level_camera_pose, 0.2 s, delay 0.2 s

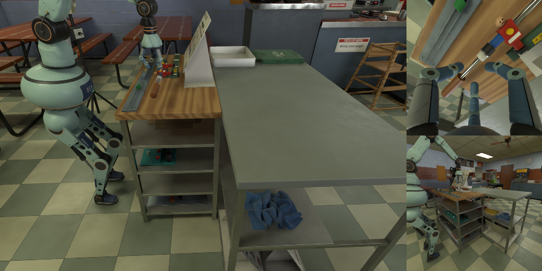R -240 351 1127, 0 100 1, 97 0 24, 45, tips 0 -31 147, 27 16 147, -26 16 147. Base. Camera 1332, 0 56 83, 100 0 0
R440588532500600501597500524045t500500500i500500500m500500500 B500500500

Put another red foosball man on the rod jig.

R440588532500600501597500524046 B500521500
